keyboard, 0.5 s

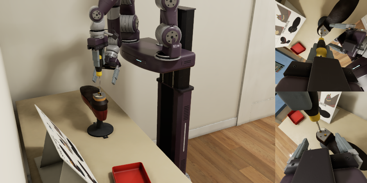R -171 518 1328, -22 71 -67, -95 0 31, 94. L -182 409 1274, 0 100 -1, 48 1 88, 29. Base. Camera 795, 0 40 92, 100 1 0

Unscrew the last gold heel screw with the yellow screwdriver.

L> w3 q64 j1 x29
